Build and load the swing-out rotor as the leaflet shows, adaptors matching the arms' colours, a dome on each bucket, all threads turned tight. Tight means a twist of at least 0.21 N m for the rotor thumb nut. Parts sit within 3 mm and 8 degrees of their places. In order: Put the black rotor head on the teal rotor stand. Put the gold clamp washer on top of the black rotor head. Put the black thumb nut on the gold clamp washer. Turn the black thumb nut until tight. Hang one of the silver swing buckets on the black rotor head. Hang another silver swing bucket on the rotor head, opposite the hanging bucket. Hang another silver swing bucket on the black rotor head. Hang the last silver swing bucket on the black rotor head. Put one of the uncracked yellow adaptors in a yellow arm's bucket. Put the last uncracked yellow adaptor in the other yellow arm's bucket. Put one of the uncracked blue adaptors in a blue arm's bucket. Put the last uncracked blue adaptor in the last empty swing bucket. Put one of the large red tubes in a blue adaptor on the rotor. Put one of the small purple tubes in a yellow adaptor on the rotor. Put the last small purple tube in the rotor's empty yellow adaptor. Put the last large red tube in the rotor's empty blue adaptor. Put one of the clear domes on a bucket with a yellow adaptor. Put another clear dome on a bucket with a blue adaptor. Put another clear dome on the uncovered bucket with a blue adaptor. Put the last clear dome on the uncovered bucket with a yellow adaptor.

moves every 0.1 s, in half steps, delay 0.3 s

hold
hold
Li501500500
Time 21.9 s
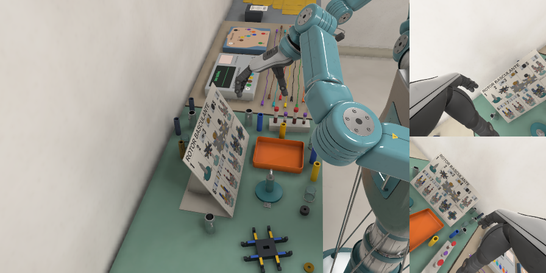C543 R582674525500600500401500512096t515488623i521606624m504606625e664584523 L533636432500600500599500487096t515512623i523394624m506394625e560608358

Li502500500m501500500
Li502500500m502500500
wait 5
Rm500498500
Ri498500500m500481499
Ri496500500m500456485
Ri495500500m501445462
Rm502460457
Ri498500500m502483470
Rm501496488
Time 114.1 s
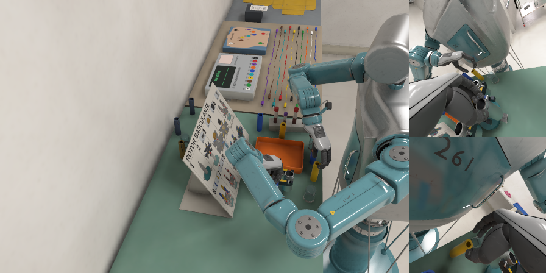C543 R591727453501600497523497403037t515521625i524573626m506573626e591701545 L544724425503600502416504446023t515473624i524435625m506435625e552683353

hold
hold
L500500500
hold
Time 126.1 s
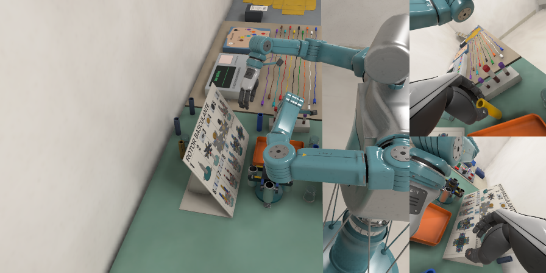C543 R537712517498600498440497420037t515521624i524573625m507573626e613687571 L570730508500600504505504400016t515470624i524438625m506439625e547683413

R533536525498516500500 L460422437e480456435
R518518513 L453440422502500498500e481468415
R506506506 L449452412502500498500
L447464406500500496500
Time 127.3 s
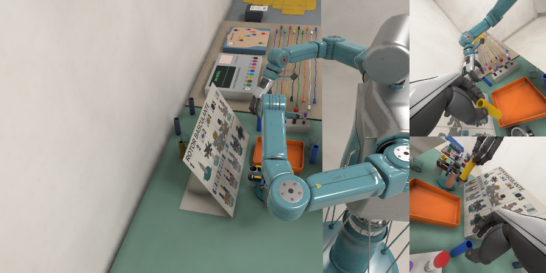C543 R549727525497600497427496431037t515521624i524573625m507573626e629688577 L543701463503600506505506400016t515470624i524438625m507439625e546673364

L466504445500500498500
L483502471
hold
hold
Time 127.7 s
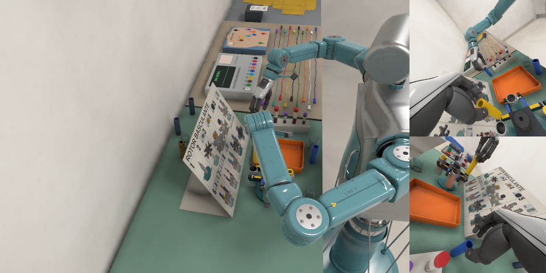C543 R549727525498600497427496431037t515521624i524573625m507573626e629688577 L533701446504600507505507400016t515470624i524438625m507439625e551674352

hold
hold
L500506500498500502500
L500512502496500504500
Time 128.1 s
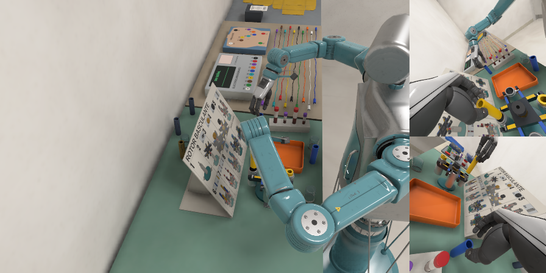C543 R549727525497600497427496431037t515521624i524573625m507573626e629688577 L532701444505600507505507400016t515470624i524438625m507439625e552674351

L500516502
L500516500
L500520500
L500520500
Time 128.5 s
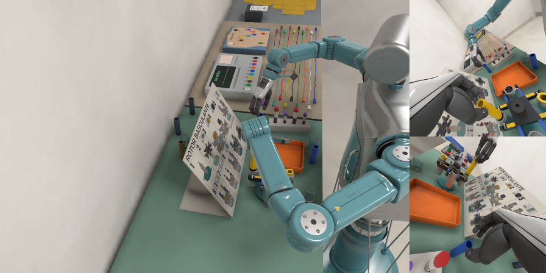C543 R549727525497600497427496431037t515521624i524573625m507573626e629688577 L532703444503600505505505400016t515470624i524438625m507439625e552674352

L500514500
hold
hold
hold
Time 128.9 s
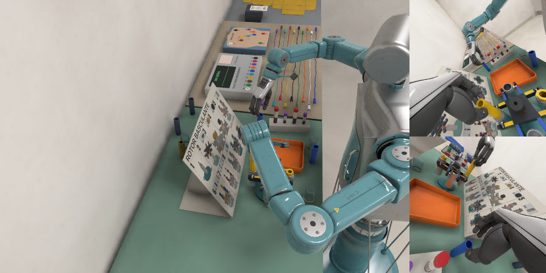C543 R549727525497600497427496431037t515521624i524573625m507573626e629688577 L532707444503600505505505400016t515470624i524438625m507439625e552676351

hold
R500514500t500502500i500499500m500499500 L500518500
R500526498t500507499i499497500m500497499 L500536500
R500532498t500506500i500495500m500495500 L500550500
R500528500i500495500m500495500 L500554500
Rt500503500i500495500m500495500 L500548500
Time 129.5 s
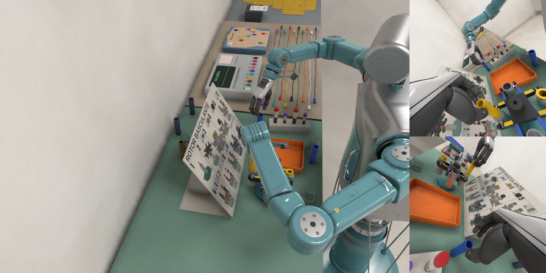C543 R549729525498600497427496431035t515522624i524572625m507572625e629689576 L532709444503600505505505400016t515470624i524438625m507439625e552678351

Rt500503500i500495500m500495500 L500538500
R500500500t500504500i500495500m500495500 L500526500
Ri500495500m500495500 L500516500t500491498i499505499m499505499
Rt500499500i500495500m500500499 L500508500t500497499i500502499m500502499
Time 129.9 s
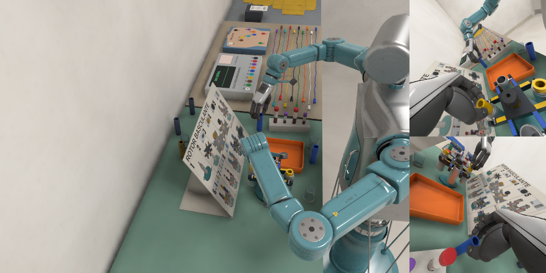C543 R549733525498600497427496431023t515528624i524566625m507566625e630690576 L532719444503600505505505400016t515470624i524438625m507439625e553682350

Rt500501500i500499500m500499500 L500502500500498500500t500501500i500499500m500499500
Rt500507498i499498499m500497499 Lt500501500
Rt501513496i499497498m500494498 L500496500t500501500i500498500m500498500
Rt501511497m500495498 L500482500t500502500i500497500m500497500
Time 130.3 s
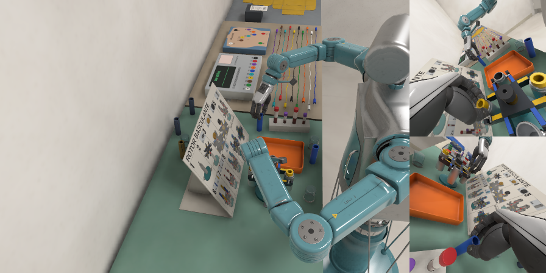C543 R549733525497600497427496431020t515528625i524561626m507563625e630690576 L532723444503600505505505400017t515471624i524438625m506439625e554683350

R500498500 L500466502t500505500i500494500m500493500
R498484498500502500500i499495499 L496462508t500504500e490478508
R496466490500504500500 L489464516t500502500
R495450466498508500500m499494498 L465458515
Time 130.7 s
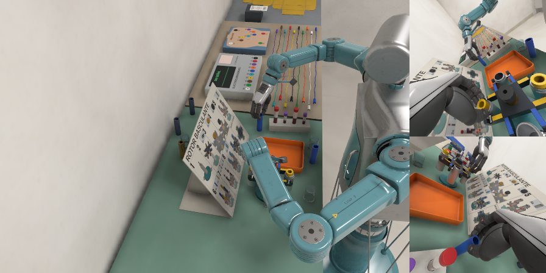C543 R549733525498600497427496431017t515530624i524562625m507563625e630690576 L532720444503600505506505400022t515473624i524435626m507436626e553682350

R494442438498512500500t501510498 L440450510
R493440414498514500500 L418452503
R494444402498514500500t501512497i499495498 L408462499
R496448396498514500500t501513496i499494498m500494497 L418470499
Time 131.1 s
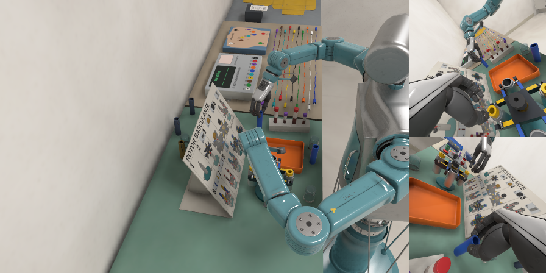C543 R548726521497600497424496435017t515530624i524562625m506563625e625689575 L527712446503600505506505400030t515476624i524431626m507431626e550677355

R498450394496514500500 L438472502
R500450394496512500500e414488449 L466482501
R502452394496512500500
R504456392498514500500
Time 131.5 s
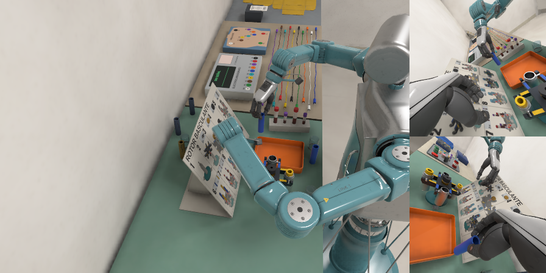C543 R547714500497600496418495443016t515531624i523561625m506562625e610689568 L510704447503600505506505400030t515476624i524431626m507431626e546674364

R506460390498514500500
R510464390496514500500
R514472395496514500500
R515490413498512500500
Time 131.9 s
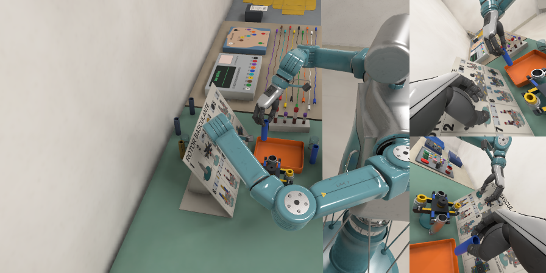C543 R547705478497600494413494451016t515531624i523561625m506562625e591685554 L507702447503600505506505400030t515476624i524431626m507431626e546674365

R512504436498510500500
R509506466
hold
R500500500
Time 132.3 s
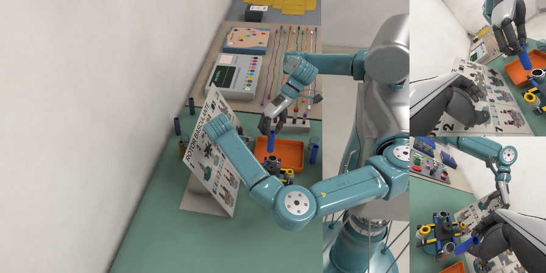C543 R550701458496600493409494459016t515531624i523561625m506562625e580683538 L507702447503600505506505400030t515476624i524431626m507431626e546674365

hold
hold
hold
R500502500506500498500
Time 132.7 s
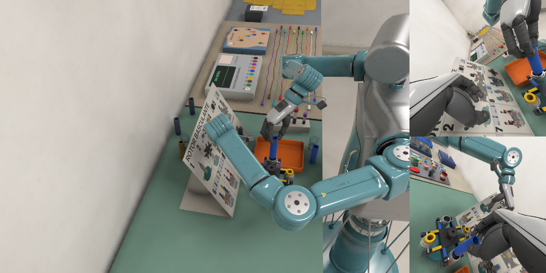C543 R551701455496600492408493461016t515531624i523561625m506562625e579683536 L507702447503600505506505400030t515476624i524431626m507431626e546674365

R500504498512500496500
R500508496510500498500
R500512498
R500514500
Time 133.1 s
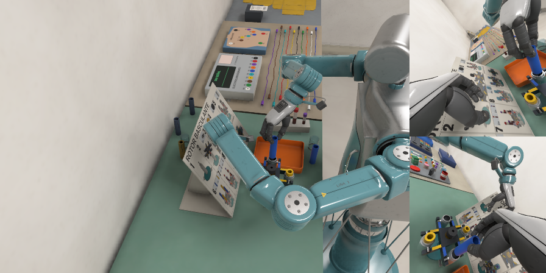C543 R551701455497600496408496461016t515531624i523561625m506562625e579682535 L507702447503600505506505400030t515476624i524431626m507431626e546674365

R500516502
R500520500
R500520500
R500514500
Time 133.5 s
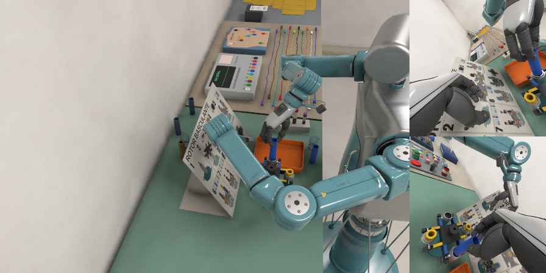C543 R551704455498600498408497461016t515531624i523561625m506562625e579683534 L507702447503600505506505400030t515476624i524431626m507431626e546674365

hold
hold
hold
hold
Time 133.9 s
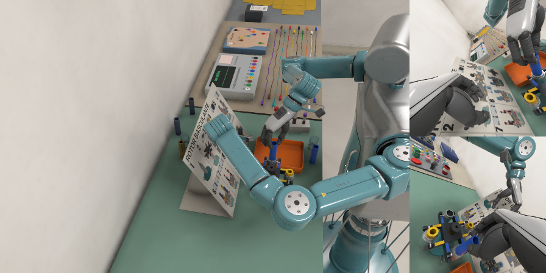C543 R551707455497600498408497461016t515531624i523561625m506562625e579685535 L507702447503600505506505400030t515476624i524431626m507431626e546674365

R500518500
R500536500e506514508
R502550500
R500554500
R500550500
R500540500
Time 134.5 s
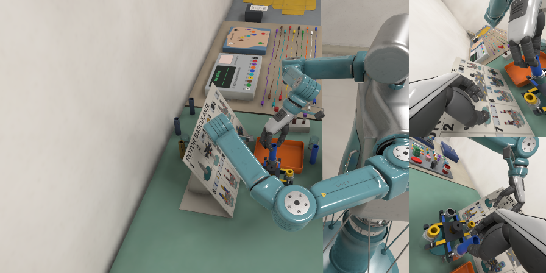C543 R551712455497600498408497461016t515531624i523561625m506562625e580688536 L507702447503600505506505400030t515476624i524431626m507431626e546674365

R500526500
R500516500t500509498i500496499m500495499
R500506500t500503500i500499500m500498500
R500502500500498500500t500499500i500501500m500501500
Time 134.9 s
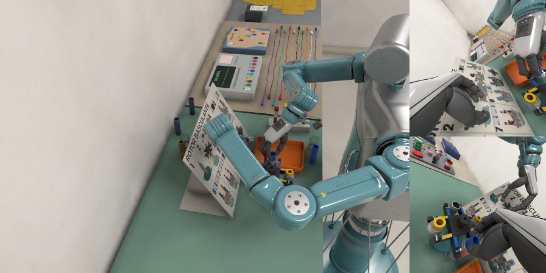C543 R551721455497600498408497461016t515531624i523561625m506562625e582693537 L507702447503600505506505400030t515476624i524431626m507431626e546674365

Rt500499500m500502500
R500498500t500499500i500502500m500502500
R500482500t500499499i500503500m500503500
R500466502t500496499i500506500m500505500
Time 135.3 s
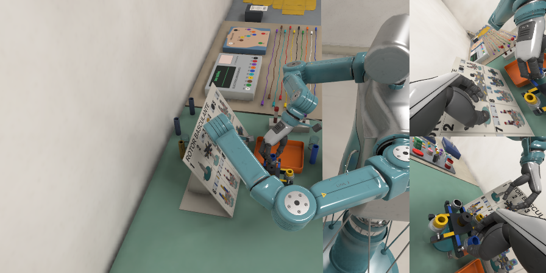C543 R551723455497600498408497460019t515528625i524562625m506563625e583693537 L507702447503600505506505400030t515476624i524431626m507431626e546674365

R497464514t500496500
R495470530
R496472558502500498500
R501470582m500501500 L502500502500502500500t500502500i499498500m500498500
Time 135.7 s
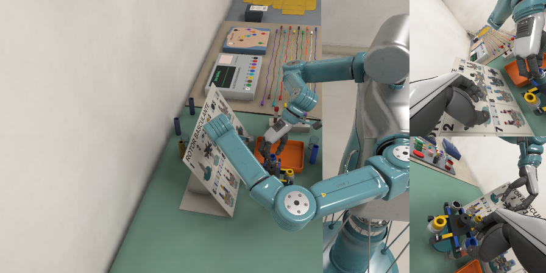C543 R551718455497600498409497460026t515526624i524567625m506567625e582690537 L507702447503600505506505400030t515476624i524431626m507431626e546674365

R508470598e551476584 L520500507500510500500t500503500i499496500m500496500
R514474604 L543502514500518500500
R518476603 L571510523500524502500e502504494
R520476601502500498500 L593520531500528502500e502508494
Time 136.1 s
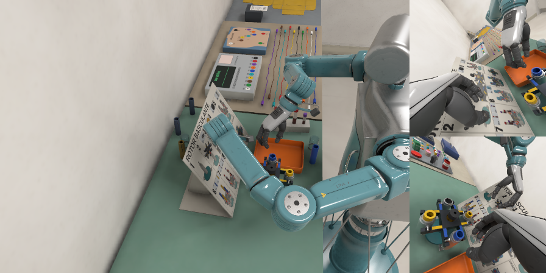C543 R550712469498600499409498460030t515524624i524569625m506569625e589687550 L508702447503600505505505400032t515477624i524430626m507430626e546674365

R522474601 L605526532498528500500
R522474599 L607528532498528500500
R517478585502500498500 L607530534500528500500
R508482568 L607530534500528500500
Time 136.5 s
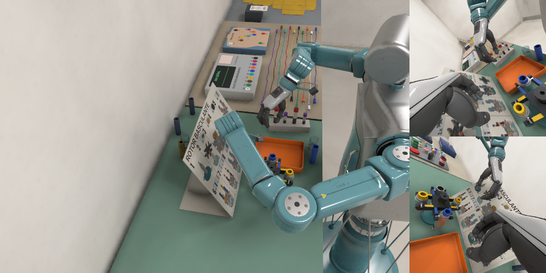C543 R554707490498600499409498460030t515524624i524569625m506569625e605683567 L523705452502600505487505401037t515479624i523427626m507427626e546676364

R503490538 L607530534500528500500
L605530534500528500500e493516532
R500500502 L605532534500528498500e493516538
L605532534500528498500e494518546
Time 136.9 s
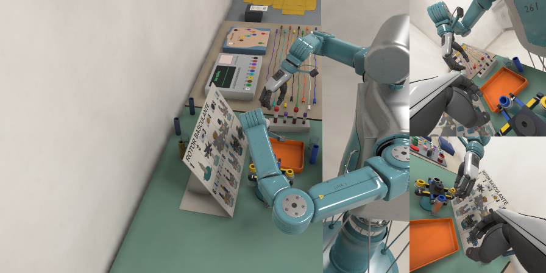C543 R557702506499600500409499460030t515524624i524569625m506569625e617680574 L546711459502600503468504405037t515479624i523427626m507427626e545680368

L607534534500528500500e494522554
L607534534500528500500e494520560
L603534532502530500500e498524566
L597532531502530500500
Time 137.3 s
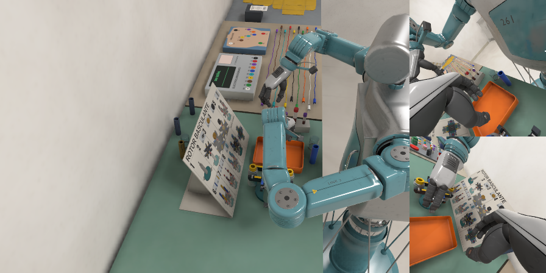C543 R557702507499600500409499460030t515524624i524569625m506569625e617679574 L568718466503600503449504414037t515479624i523427626m507427626e544684378

L581528525502526502500
L559522518500522502500
L530514509500514500500
hold
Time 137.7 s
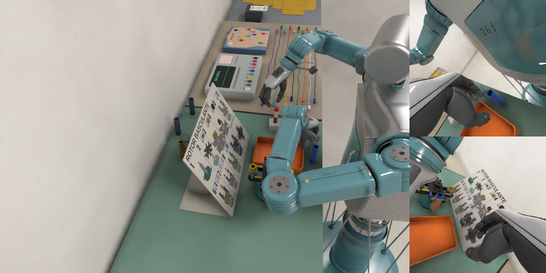C543 R557702507499600500408499460030t515524624i524569625m506569625e617680574 L589725473503600503432504426037t515479624i523427626m507427626e544688391

L500500500
hold
hold
hold
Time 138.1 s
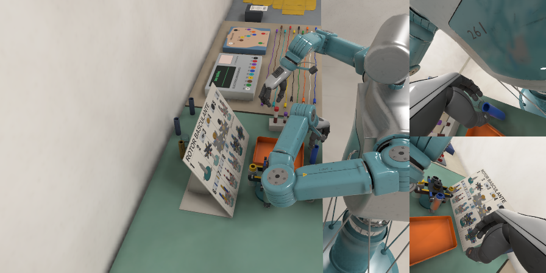C543 R557702507499600500408499460030t515524624i524569625m506569625e617680574 L595727475502600502427503432037t515479624i523427626m507427626e545690395

R509508516500488500500i500502500m500501500 L500512502t500498500i500502499m500502499
R517518535500474500500 L500524502t501494499i500504499m500504499
R524534551498466502500i500501500 L500530502t500495500i500505500m500505500
R526548557498462502500 L500526500m500504500
R526560559498460502500 L500516500t500498500i500503500m500504500
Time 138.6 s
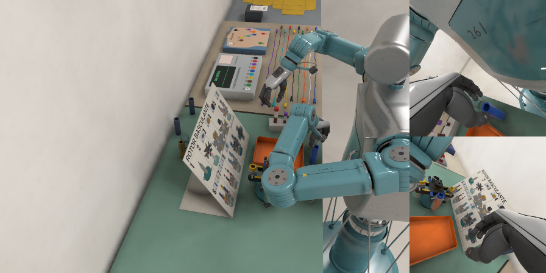C543 R558703509499600500411499455031t515524624i524570625m506570625e623680576 L594729475502600503427504432035t515478624i523428625m507428625e545691395

R524562557498462502500 Lt500497500i500504500m500505500
R518556553498464502500 Li500504500m500505500
R514546544498468502500 Lt500497500i500504500m500505500
R507528526500480500500 Lt500497500i500504500m500505500
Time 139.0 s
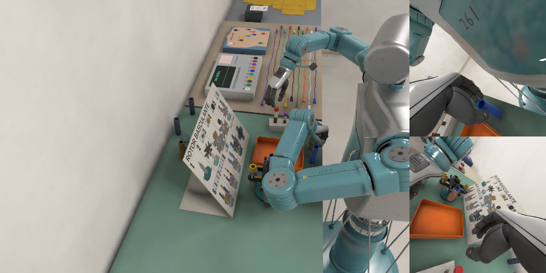C543 R563714521498600498426498432032t515524624i524570625m506570625e639680580 L595733475502600503427503432025t515473624i523433625m507434625e546693394

Lt500502500i500505500m500502500
Lt500498500i500501500
Lt501492498i500501499m500502498
Lt501487497i499502499m500504498
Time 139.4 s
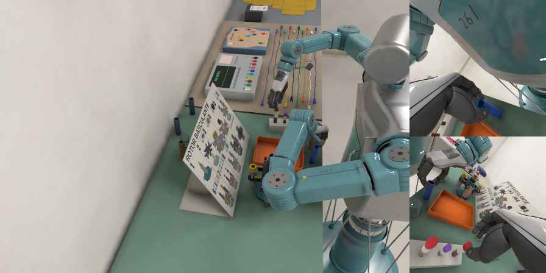C543 R566722528498600497440496420032t515524624i524570625m506570625e643680580 L595733475502600502427503432019t515472624i524437625m507439626e546693394

L500496500t501491498m500503499
L498478500500496500500t500492498i499505499m499505499
L494456496500492500500t500492498
L480432487500482498500
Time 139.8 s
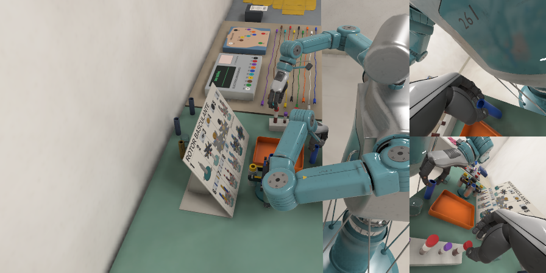C543 R566722528498600497440496420032t515524624i524570625m506570625e643680580 L595733475502600502427503432017t516470624i523437625m507439625e546693394

L465418473500474498500t500491498m500505498
L454416458500472498500t500490497i500505498
L446424446500472498500t500489497i500506498m500506497
L440434438498472498500t500488497i499506498
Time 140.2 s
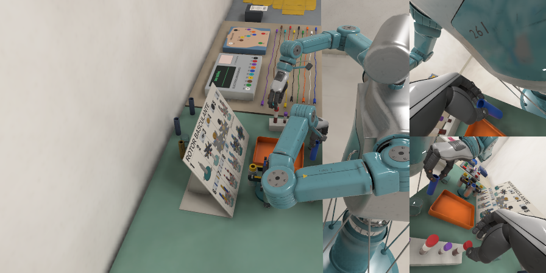C543 R566722528498600497440496420032t515524624i524570625m506570625e643680580 L592722473503600503433504426017t516470624i523438626m506439625e543686390

L438442432498470498500e511460406
L435448428500470498500e520464401
L433452428500472496500e529472403
L431460426500472496500
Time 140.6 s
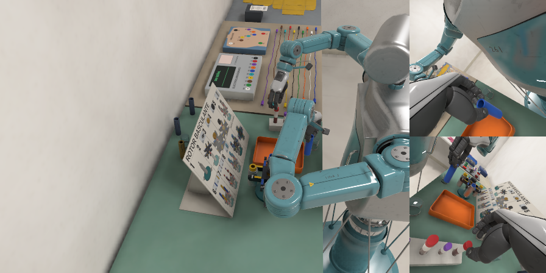C543 R566722528498600497440496420032t515524624i524570625m506570625e643680580 L580707462503600503450504414016t515470624i524438625m506440625e544678372

L427466425500470498500
L425476423500470498500
L423486425498470498500
L423502427498468498500
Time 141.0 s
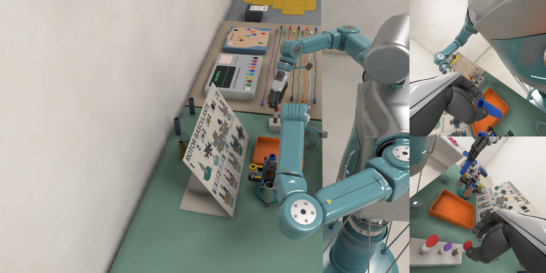C543 R566722528498600497440496420032t515524624i524570625m506570625e643680580 L567698446505600505470506405016t515470624i523438625m506440625e551673352

L426514435500468498500
L442526450500472498500
L461532469500478500500
L482524487
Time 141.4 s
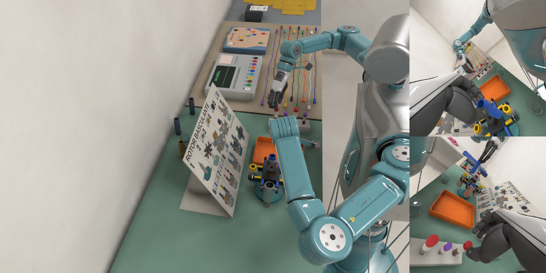C543 R566722528498600497440496420032t515524624i524570625m506570625e643680580 L551696431505600506492506401016t515470624i523438625m506440625e562673338

L494510496500496500500
hold
hold
hold
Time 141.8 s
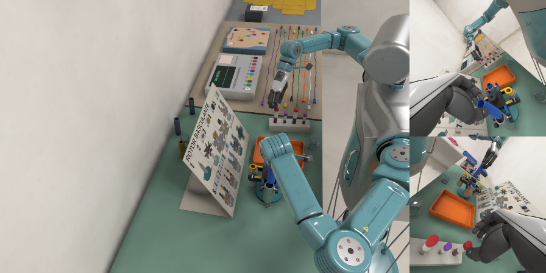C543 R566722528498600497440497420032t515524624i524570625m506570625e643680580 L544701425505600507505507400016t515470624i523438625m506440625e565674334

hold
hold
L502498502
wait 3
L500502500496500506500
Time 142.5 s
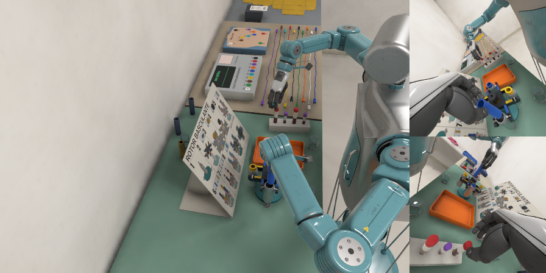C543 R566722528498600497440497420032t515524624i524570625m506570625e643680580 L544701425505600507505507400016t515470624i523438625m506440625e565674334

L500504502492500510500
L500508502
L500512500
L500514500
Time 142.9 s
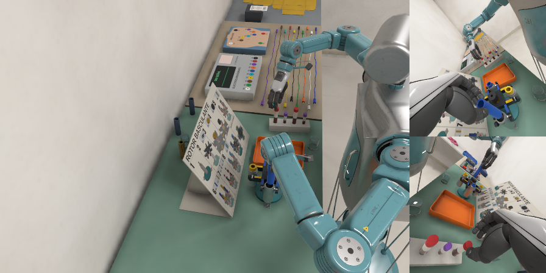C543 R566722528498600497440497420032t515524624i524570625m506570625e643680580 L544701425502600505505505400016t515470624i523438625m506440625e565674334

L500516500
L500520500
L500520500
L500514500
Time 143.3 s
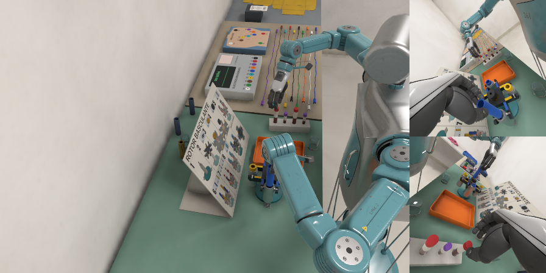C543 R566722528498600497440497420032t515524624i524570625m506570625e643680580 L544704426501600504505504400016t515470624i523438625m506440625e565675335

hold
hold
hold
hold
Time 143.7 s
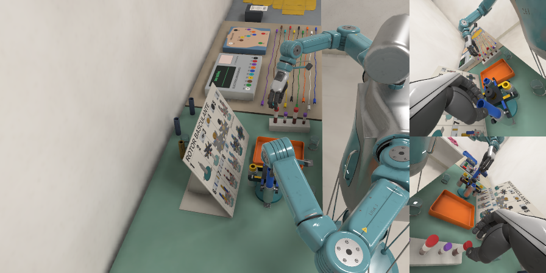C543 R566722528498600497440497420032t515524624i524570625m506570625e643680580 L544707426501600504505504400016t515470624i523438625m506440625e565676334

R500516502t501502500 L500518500e504498496
R502530502t501506499i500498500m500498500 L500536500
R502534502t500502500 L500550500
R500530500t500504500i500495500m500496500 L500554498
R500520500m500496500 L500550498
R500508500t500504500i500495500m500496500 L500540500
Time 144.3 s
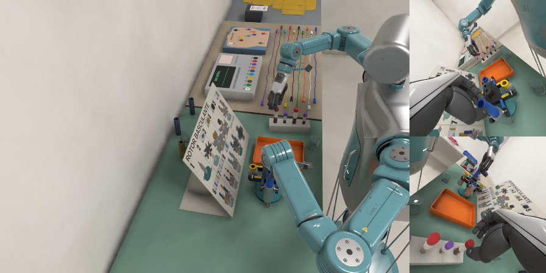C543 R566725528498600497440497420027t515527624i524569625m506569625e644681580 L544712426501600504505503400016t515470624i523438625m506440625e566677334

Rt500504500i500495500m500496500 L500526500
Ri500495500m500496500 L500516500t500491498i499504499m500504499
Rt500504500i500495500m500496500 L500508500500498500500t500497500i500501500m500501500
Rt500499500i500495500m500496500 Lt500501500i500499500m500499500
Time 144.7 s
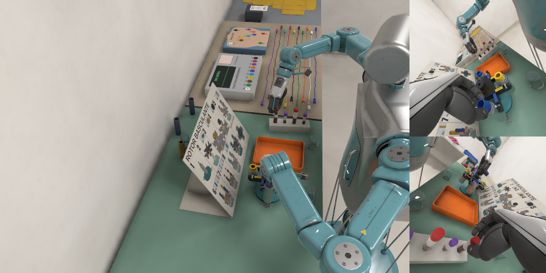C543 R566729528498600497440497420019t515530624i524564625m506565625e644681580 L544721425501600504505504400016t515470624i523438625m506440625e568680333

Ri500500499m500498500 L500500500t500501500i500499500m500499500
Rt500506498i499498499m500499499 L500496500t500501500i500498500m500498500
Rt501513497i499497499m500498499 L500482500t500502500i500497500m500497500
R500496500t501515496i499494499m500496498 L498468500t500505500i500495500m500493500
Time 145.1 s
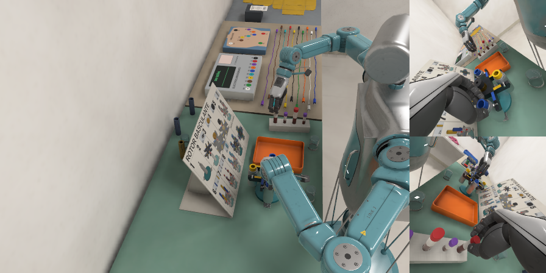C543 R566729528498600497440497420014t515531625i524559626m506560625e644681580 L544723425501600504506504400019t515472625i524437625m506439625e568680333

R500476500i499493498m500495498 L490468492t500504500
R500456498i499492497m500493497 L475474483498500500500t500502500
R498448492500502500500 L453484470
R493450482498506500500 L431492460496500500500
